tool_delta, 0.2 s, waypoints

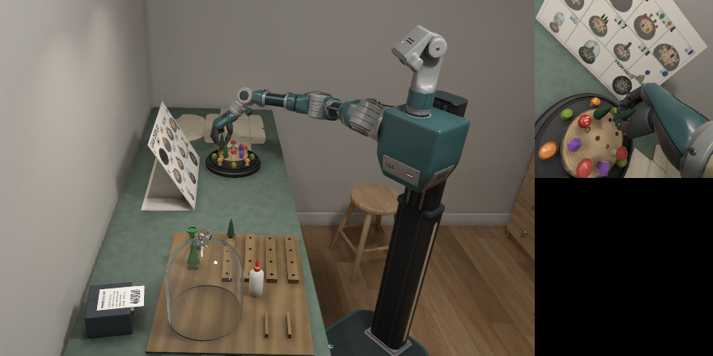R -142 859 1832, 0 100 0, -96 0 -28, 12, tips 15 33 124, 24 59 125, 6 61 125, -10 42 57, -22 41 52. Base. Camera 965, 3 49 87, 100 -6 0

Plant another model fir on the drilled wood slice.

R501499500500500500488t501507498i499497499m500496499r500500500l500500500 B500500500
